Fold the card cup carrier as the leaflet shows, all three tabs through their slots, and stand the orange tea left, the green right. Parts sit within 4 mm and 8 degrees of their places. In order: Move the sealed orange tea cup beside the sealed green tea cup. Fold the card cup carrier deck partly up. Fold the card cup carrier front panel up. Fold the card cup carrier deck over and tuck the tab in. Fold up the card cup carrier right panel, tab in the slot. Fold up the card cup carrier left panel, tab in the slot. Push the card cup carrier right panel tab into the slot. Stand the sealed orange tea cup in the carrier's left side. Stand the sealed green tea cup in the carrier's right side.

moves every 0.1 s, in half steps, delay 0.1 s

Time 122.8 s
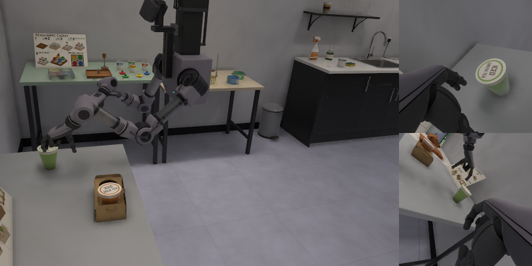C525 R368686680475593474474467409016t515525608i523568610m505544575r489540566l473537560e425694766 L362678568495600500600505504096t515512623i526395624m505394626r489460566l473462559e446672608

L413500577500538500500
L426500563501532502500
L447500545501524502500
L474500521
L492500507500504500500
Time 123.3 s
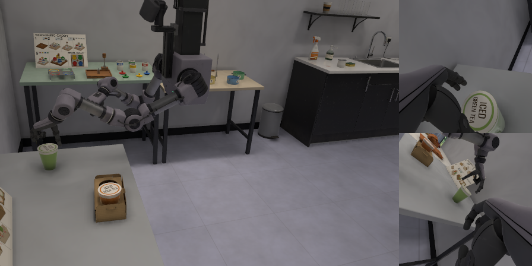C525 R368686680475593474474467409016t515525608i523568610m505544575r489540566l473537560e425694766 L343678584496600501597505477096t515512623i526395624m505394626r489460566l473462559e433658615

hold
hold
hold
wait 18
L498512501501500502500
L499524503
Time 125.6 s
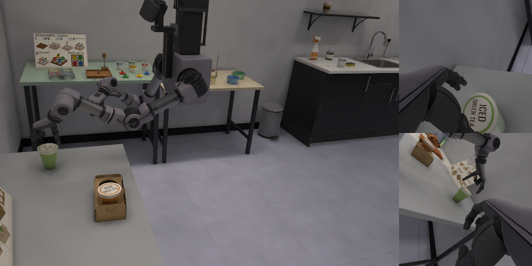C525 R368686680475593473474467409016t515525608i523568610m505544575r489540566l473537560e425694766 L343678585496600501597505476096t515512623i526395624m505394626r489460566l473462559e433657615

L500536504
L499538503
L498538501
L500534500
L500526500
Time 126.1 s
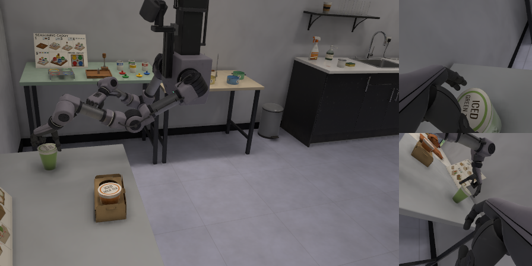C525 R368686680475593474474467409016t515525608i523568610m505544575r489540566l473537560e425694766 L343687585495600502597505476096t515512623i526395624m505394626r489460566l473462559e434660616

L500520500
L500510500
hold
L500500500
hold
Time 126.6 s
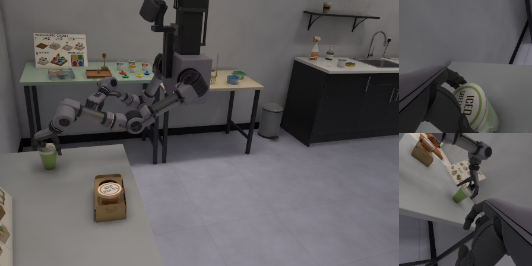C525 R368686680475593473474467409016t515525608i523568610m505544575r489540566l473537560e425694766 L343691585495600502597505476096t515512623i526395624m505394626r489460566l473462559e435662616

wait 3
Lt500492501i499508501m500504499
Lt500488501i499511501m500507499
Lt500486501i499513501m500510500
Lt499500500i499511500m500510500
Li500501500m500511500
Lm500511500
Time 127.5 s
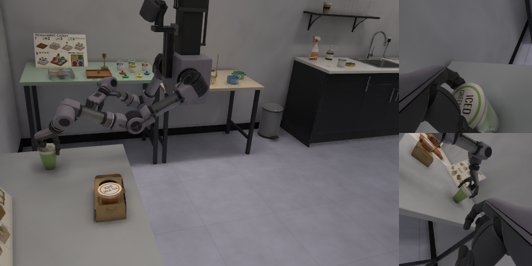C525 R368686680475593473474467409016t515525608i523568610m505544575r489540566l473537560e425694766 L343691585495600502597505476081t515502624i525407625m505404625r489460566l473462559e435662616

Lt500496501i500502501m500502501
Lt501489501i500506500m500499500
Lt501483502i499508500m500501500r500500497l500500498
Lt500483502i499508500m500505499
Lt500487502i499509501m500507500r500500497l500500497
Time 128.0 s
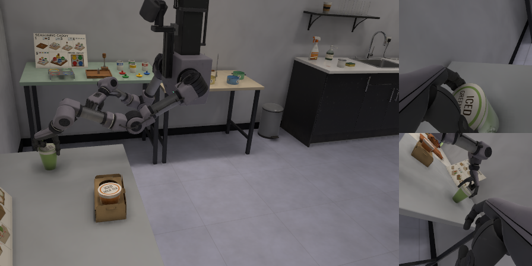C525 R368686680475593473474467409016t515525608i523568610m505544575r489540566l473537560e425694766 L343691585495600502597505476077t515501624i525409625m505409625r489460564l473462558e435662616

Lr500500497
Lt500489501l500500498
Lr500500497l500500498
hold
L500496500t501488501r500499497l500499498
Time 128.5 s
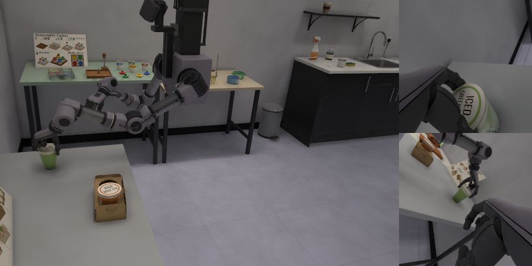C525 R368686680475593473474467409016t515525608i523568610m505544575r489540566l473537560e425694766 L343691585495600502597506476077t514502624i524410626m505410626r489460560l473462555e435662616

L500490500
L500474500
L499456498r500499498l500499498
L497442499
L499436498
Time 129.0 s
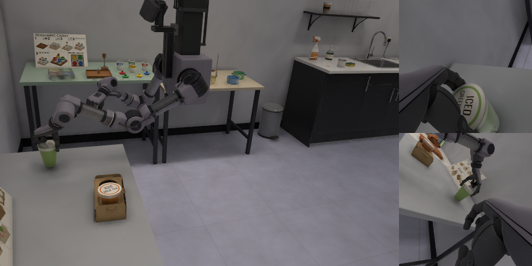C525 R368686680475593473474467409016t515525608i523568610m505544575r489540566l473537560e425694766 L343685585495600502597505476077t515501624i524409626m505410626r488458557l472461552e434661616

L500432500
L499432498
L510436492500502500500
L530444479500504500500
L557458464500506500500
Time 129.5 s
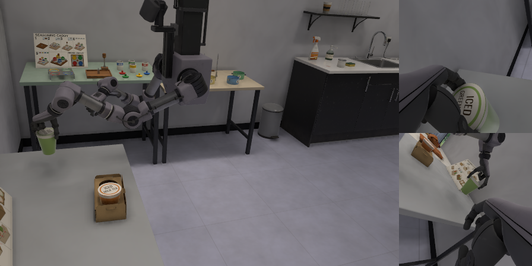C525 R368686680475593473474467409016t515525608i523568610m505544575r489540566l473537560e425694766 L345668584494600502597506475077t515501624i524409626m505410626r488458556l472460552e432655613

L577478451500508500500
L589492444500510500500
L592500441500510500500
L596502439500510500500
L596504439501508497500
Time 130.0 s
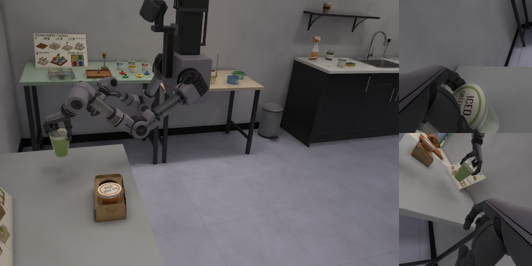C525 R368686680475593473474467409016t515525608i523568610m505544575r489540566l473537560e425694766 L365665572494600501595506468077t515501624i524409626m505410626r488458556l472460552e441662602

L596504439501508497500
L595506437502510499500
L597506436502510499500
L597506436500508500500
L598504438500508500500
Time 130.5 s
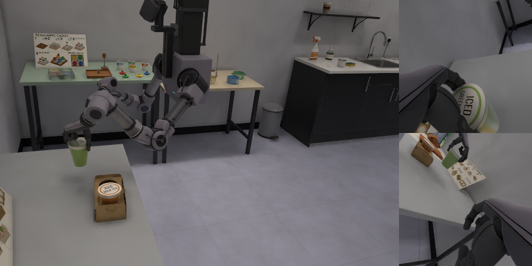C525 R368686680475593473474467409016t515525608i523568610m505544575r489540566l473537560e425694766 L392667555494600502592506460077t515501624i524409626m505410626r488458556l472460552e469667580

L598506438502508499500
L597506436502508499500
L595504437500510500500
L588502445500508500500
L567502457500506500500
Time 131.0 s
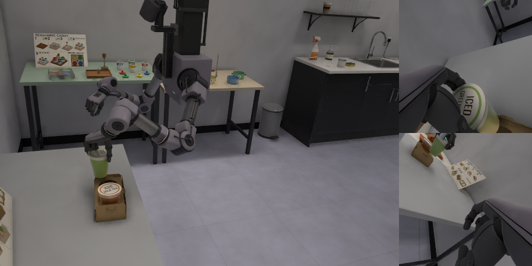C525 R368686680475593473474467409016t515525608i523568610m505544575r489540566l473537560e425694766 L415668541494600502588506454077t515501624i524409626m505410626r488458556l472460552e494661567

L542502472
L517500489
hold
hold
hold
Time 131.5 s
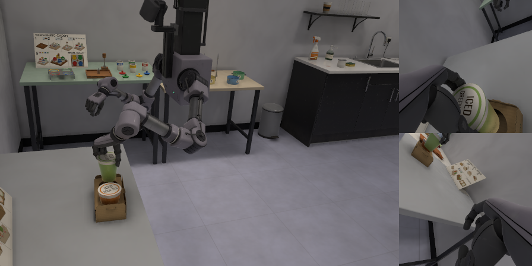C525 R368686680475593474474467409016t515525608i523568610m505544575r489540566l473537560e425694766 L422669537494600502588506452077t515501624i524410626m505410626r488458556l472460552e505655563

L499506498501502497500
L499516498
L500528500
L500536500
L500540500
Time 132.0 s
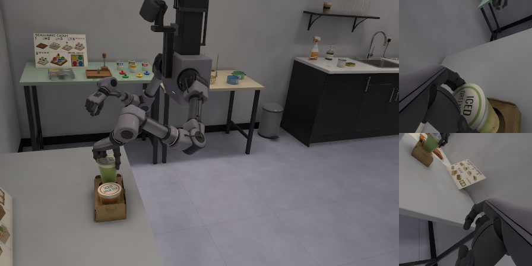C525 R368686680475593474474467409016t515525608i523568610m505544575r489540566l473537560e425694766 L422674537496600503587505451077t515501624i524410626m505410626r488458556l472460552e505657564

L500538500
L500536500
L499534498
L500532500
L500530500
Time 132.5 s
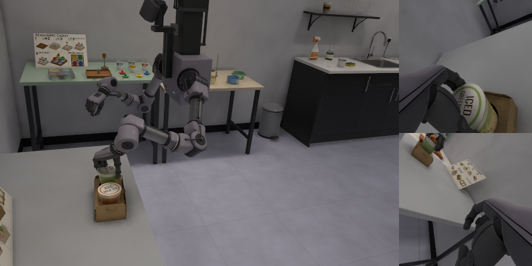C525 R368686680475593474474467409016t515525608i523568610m505544575r489540566l473537560e425694766 L422684537496600503587505451077t515501624i524410626m505410626r488458556l472460552e506660566

L500526500
L501524497
L499516498
L500510500
hold
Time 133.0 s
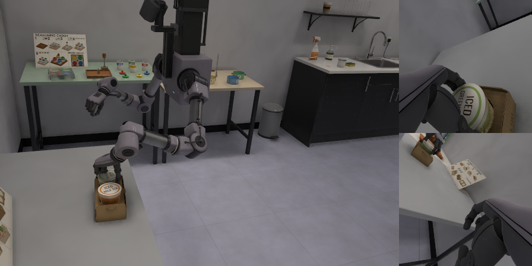C525 R368686680475593474474467409016t515525608i523568610m505544575r489540566l473537560e425694766 L422690537496600503587505451077t515501624i524409626m505410626r488458556l472460552e507663567

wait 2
L499502498t501491501i500507500m500504499r500499500
Lt500497500i500502500m500501499
Lt500501500i500499500m500499500r500501500
Lr500501500
Lt500501500i500499500
Li500499500m500499500
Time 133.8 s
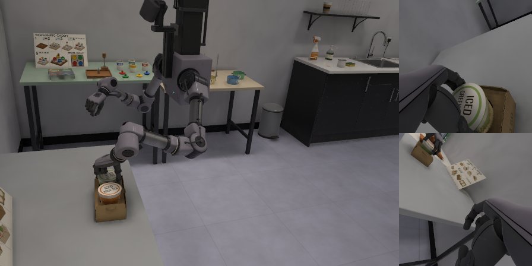C525 R368686680475593473474467409016t515525608i523568610m505544575r489540566l473537560e425694766 L422690536496600503587505451082t515504624i525406625m505407626r488458556l472460552e507663568

Lt500502500i500497500m500497500
Lt500506500i501492500m500492500r500501503l500501502
Lt500509499i501490500m500489500r500501505l500501504
Lt500508499i501493500m500489500r500501505l500501505
Lt500503499i500495499r500501506l500501505
Lr500500505l500501504
Lr500500504
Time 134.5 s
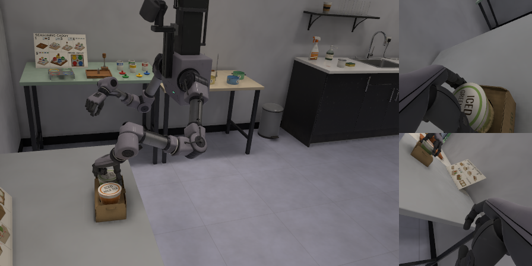C525 R368686680475593473474467409016t515525608i523568610m505544575r489540566l473537560e425694766 L422690536496600503587505451096t515514622i526395625m505395626r489460563l473462557e506663568

L500498500t501498501
L501494502t501497501r500500501
L501488502
L500480500
L499468498t500501500
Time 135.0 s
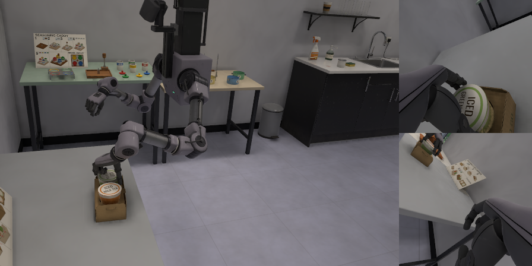C525 R368686680475593473474467409016t515525608i523568610m505544575r489540566l473537560e425694766 L423688537496600503587505451096t516511623i526394624m505394626r489460566l473462559e507662567

L499460498
L500452500
L500452500
L500468500
L500488500
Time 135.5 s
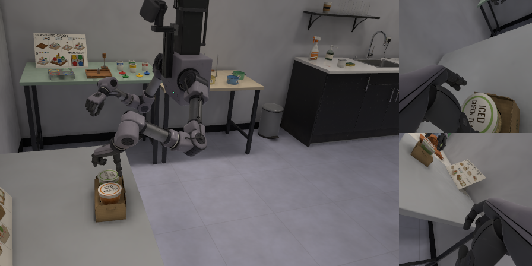C525 R368686680475593473474467409016t515525608i523568610m505544575r489540566l473537560e425694766 L422678536496600503587505451096t515512623i526394624m505394626r489460566l473462559e506659565

hold
hold
L488488518
L473472539
L457456563
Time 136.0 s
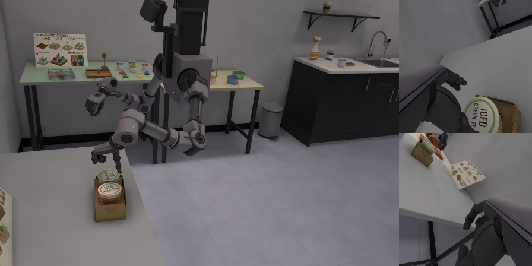C525 R368686680475593473474467409016t515525608i523568610m505544575r489540566l473537560e425694766 L420675540495600503587505451096t515512623i526394624m505394626r489460566l473462559e504659565

L450450574
L457454565
L470466547
L484482524
L493492509
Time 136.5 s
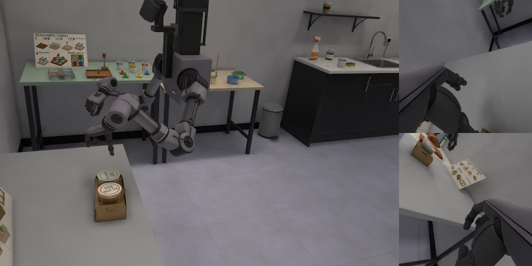C525 R368686680475593474474467409016t515525608i523568610m505544575r489540566l473537560e425694766 L411665554496600503587505451096t515512623i526394624m505394626r489460566l473462559e492663569

hold
hold
hold
hold
hold
